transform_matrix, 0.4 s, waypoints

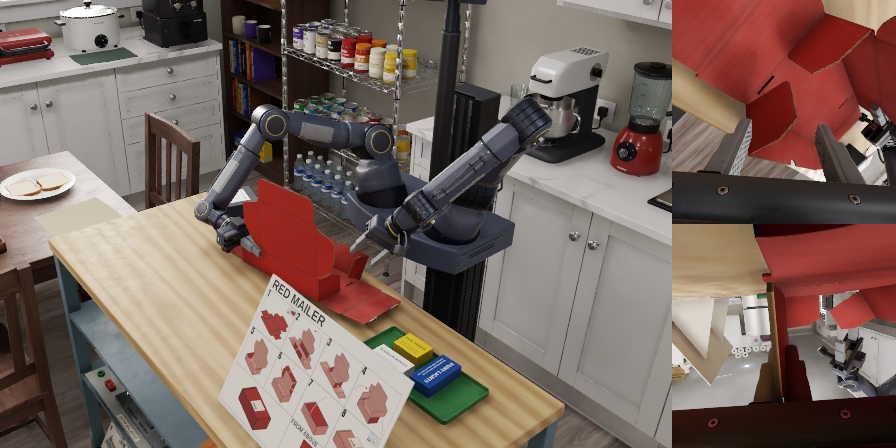R 555 -108 66, -8 98 -15, -100 -9 -2, 3. L 393 135 107, 26 -57 -78, 64 -50 58, 58. Base. Camera 1497 1282 1075, -58 -66 -48, -76 65 2
right matrix: 0.029 -0.996 -0.085 0.555 -0.152 -0.088 0.984 -0.108 -0.988 -0.016 -0.154 0.066; gripper: 0.003
left matrix: 0.719 0.643 0.263 0.393 0.652 -0.495 -0.574 0.135 -0.238 0.584 -0.776 0.107; gripper: 0.058
base: 0.000 0.000 0.000

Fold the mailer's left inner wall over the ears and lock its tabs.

right matrix: 0.027 -0.996 -0.087 0.556 -0.108 -0.089 0.990 -0.111 -0.994 -0.017 -0.110 0.070; gripper: 0.000
left matrix: 0.176 0.942 0.287 0.374 0.805 0.030 -0.592 0.218 -0.566 0.335 -0.753 0.098; gripper: 0.110
